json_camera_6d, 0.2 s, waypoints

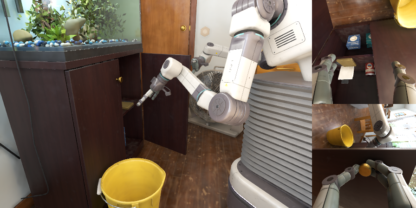R 189 -201 1157, -66 52 -55, -21 -82 -52, 14, tips 0 -17 144, 12 12 144, -12 15 145. L -54 -23 1023, -56 67 49, -43 27 -86, 126, tips 0 75 146, 12 -74 147, -12 -74 147. Camera 852, -1 -94 -34
{"right": {"position": [0.189, -0.201, 1.157], "rotation": [0.723, 0.226, -0.653, -0.215, -0.825, -0.523], "gripper": 0.014, "thumb": [0.000, -0.017, 0.144], "index": [0.012, 0.012, 0.144], "middle": [-0.012, 0.015, 0.145]}, "left": {"position": [-0.054, -0.023, 1.023], "rotation": [0.708, 0.694, -0.134, -0.432, 0.275, -0.859], "gripper": 0.126, "thumb": [0.000, 0.075, 0.146], "index": [0.012, -0.074, 0.147], "middle": [-0.012, -0.074, 0.147]}}

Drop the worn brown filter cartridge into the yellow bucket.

{"right": {"position": [0.214, -0.219, 1.200], "rotation": [0.750, 0.219, -0.625, -0.209, -0.817, -0.537], "gripper": 0.000, "thumb": [0.000, 0.002, 0.135], "index": [0.012, 0.005, 0.142], "middle": [-0.012, 0.002, 0.140]}, "left": {"position": [-0.067, -0.034, 1.071], "rotation": [0.747, 0.657, -0.099, -0.385, 0.306, -0.871], "gripper": 0.126, "thumb": [0.000, 0.075, 0.146], "index": [0.012, -0.074, 0.146], "middle": [-0.012, -0.074, 0.147]}}
